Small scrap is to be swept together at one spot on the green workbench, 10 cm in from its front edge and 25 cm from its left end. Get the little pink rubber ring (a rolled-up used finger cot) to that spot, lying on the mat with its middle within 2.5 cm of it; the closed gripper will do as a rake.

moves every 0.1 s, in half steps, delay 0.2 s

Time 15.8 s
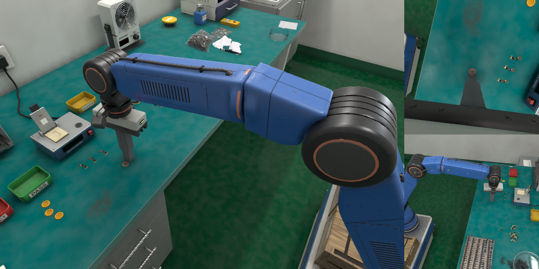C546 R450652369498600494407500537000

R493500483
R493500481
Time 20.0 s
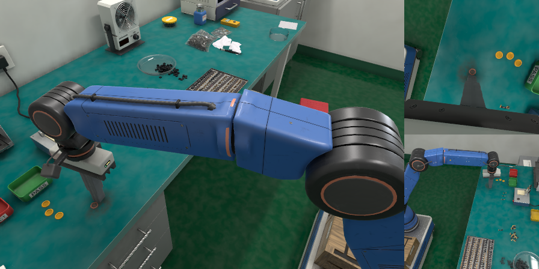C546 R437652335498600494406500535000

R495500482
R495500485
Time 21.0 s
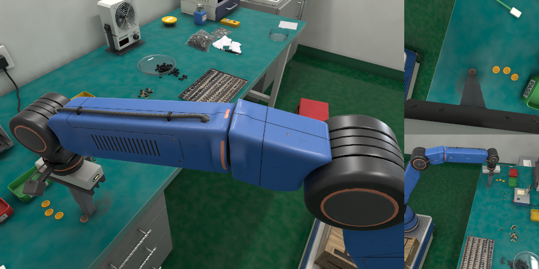C546 R434652327498600494406500535000

hold
hold
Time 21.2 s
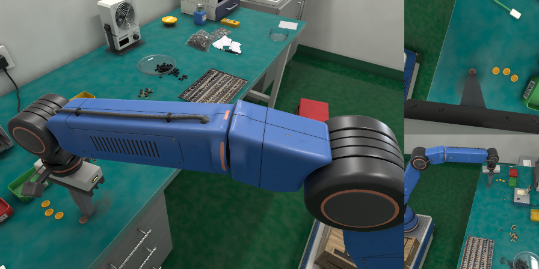C546 R434652326498600495406500535000

hold
R505492507499500501540
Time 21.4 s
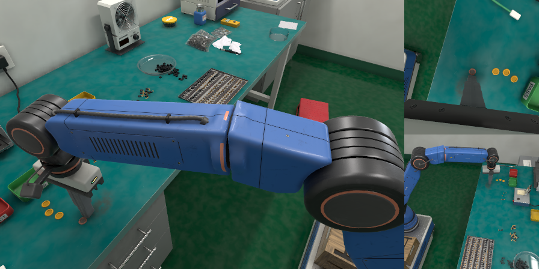C546 R433652326498600494406500535000

R506484511499500501540
R508464512500500503540
R510444509502500504540
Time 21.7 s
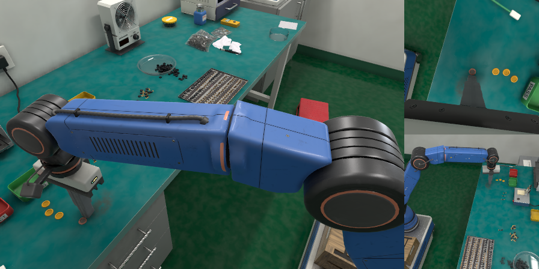C546 R434652327498600494406500535000

R523422507505500512540
R534410507508500521540
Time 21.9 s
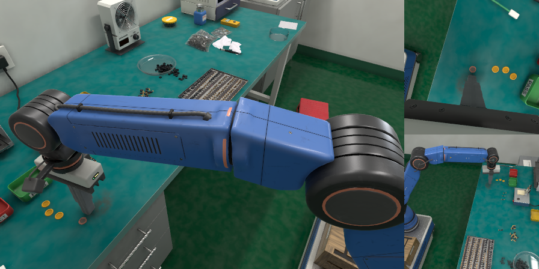C546 R434648328497600494406499535010

R544410505511500529540
R547424505513502530540
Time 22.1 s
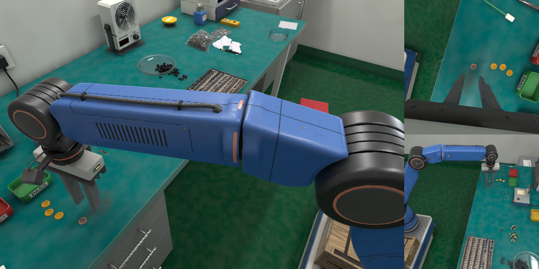C546 R437639328491600496406493535055

R550434502513502533540
R547444499513500533523
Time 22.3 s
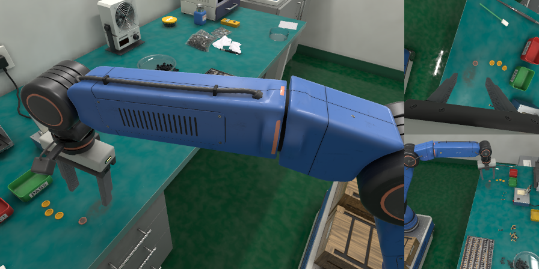C546 R442631329480598501408481534095

R542452498511500529500
R535462500508502524500
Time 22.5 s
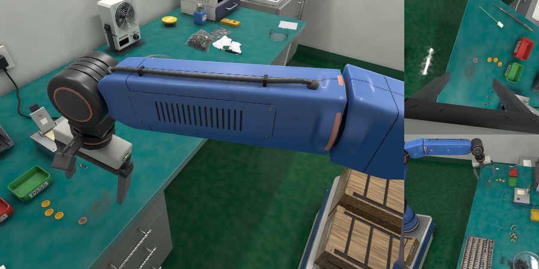C546 R447625329468595506411468534128

R527474500507502517500
R518482500506500511500
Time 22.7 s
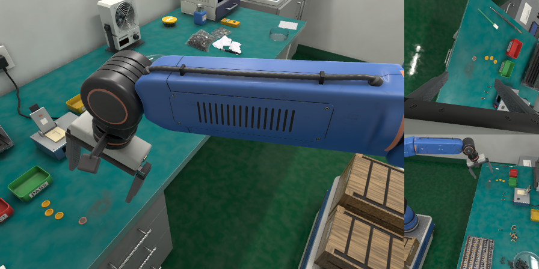C546 R451620328459591510415458532128

R508488500503500505500
hold
